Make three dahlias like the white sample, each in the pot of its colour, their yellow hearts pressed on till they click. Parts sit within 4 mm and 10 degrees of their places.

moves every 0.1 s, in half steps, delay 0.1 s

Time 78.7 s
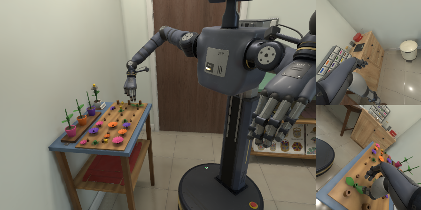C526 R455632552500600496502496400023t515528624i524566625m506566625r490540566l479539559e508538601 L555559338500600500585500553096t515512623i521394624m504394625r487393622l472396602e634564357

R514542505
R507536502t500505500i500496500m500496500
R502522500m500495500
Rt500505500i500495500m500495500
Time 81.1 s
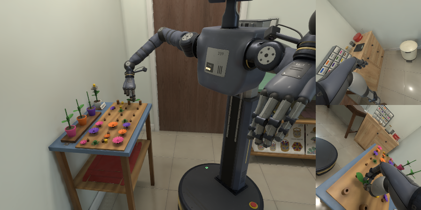C526 R448627549500600496492496400004t515537624i524557626m507556625r490541557l478541552e507538601 L555559338500600500585500553096t515512623i521394624m504394625r487393622l472396602e634564357

R415434466500564500500r500501499
R415434466500564500500
R415436466500562502500
R415438468500562502500
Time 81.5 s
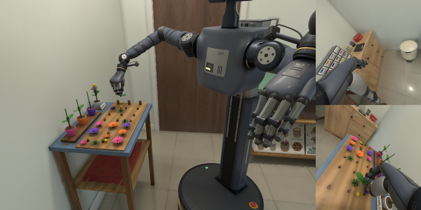C526 R429613542499600497449496414004t515537624i524557626m507556625r490542556l478542551e504537600 L555559338500600500585500553096t515512623i521394624m504394625r487393622l472396602e634564357

R417438467498560500500
R415440466498562500500
R411442465500564500500
R404450465502564501500
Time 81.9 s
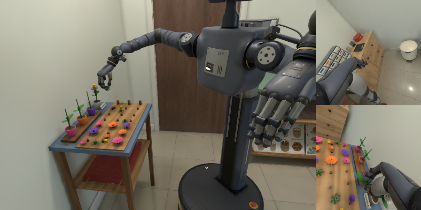C526 R411600535497600497416496445004t515537624i524557626m507556625r490542556l478542551e495544595 L555558338500600500585500553096t515512623i521394624m504394625r487393622l472396602e634564357

R402462465502562501500
R416476470500554502500
R436488477500540502500
R464496487502524500500
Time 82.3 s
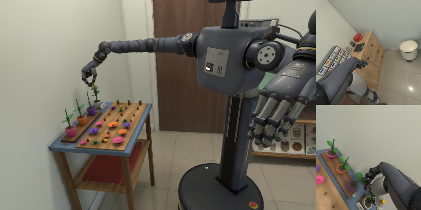C526 R392593528496600498401496484004t515537624i524557626m507556625r490542556l478542551e481555581 L554559338500600500585500553096t515512623i521394624m504394625r487393622l472396602e634564357

hold
R500500500
hold
hold
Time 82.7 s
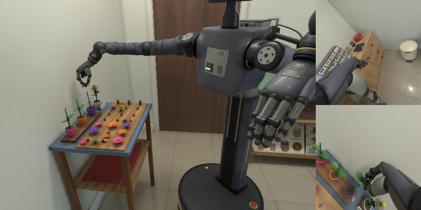C526 R389593527496600499400496491004t515537624i524557626m507556625r490542556l478542551e479557579 L555559338500600500585500553096t515512623i521394624m504394625r487393622l472396602e634564357

hold
hold
R502516500501504512500
R503530497501508520500
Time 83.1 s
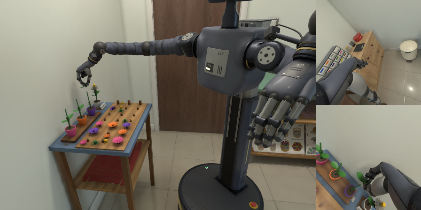C526 R389594527493600500401493492004t516537624i524557626m507556625r490542556l478542551e479557580 L554559338500600500585500553096t515512623i521394624m504394625r487393622l472396602e634564357

R505530497502506516500
R501520498t501506499i499495498m499497499
R500514498r500501500
R500514500
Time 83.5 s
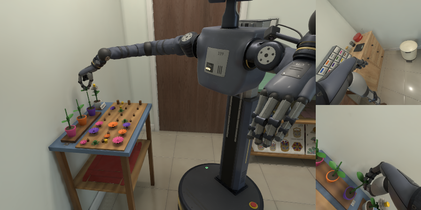C526 R389599526486599501401486495004t516537625i524556625m506555625r490543556l478542551e481557581 L555559338500600500585500553096t515512623i521394624m504394625r487393622l472396602e634564357

R500516502t500507498
R500518502
R500532502
R502546501
